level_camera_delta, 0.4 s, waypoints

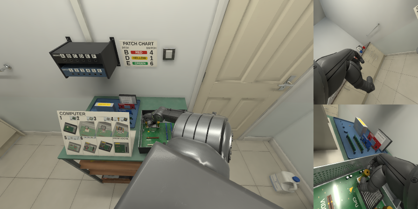R -75 705 489, -20 97 -15, -60 0 80, 14, tips 14 21 90, 14 58 91, 5 36 61, -8 34 55, -18 33 50. L -565 394 -104, -40 91 14, 71 40 -58, 28, tips 13 -11 91, 13 -67 92, 5 -36 62, -8 -34 55, -18 -33 50. Base. Head -60 46. Camera 772, 0 72 70, 100 0 0

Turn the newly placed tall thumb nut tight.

R502499503500486500501t500500500i500500500m500500501r500500500l500500500 L499501499500501500501t499501500i500500500m500500500r500500499l500500500 B500500500 E505500
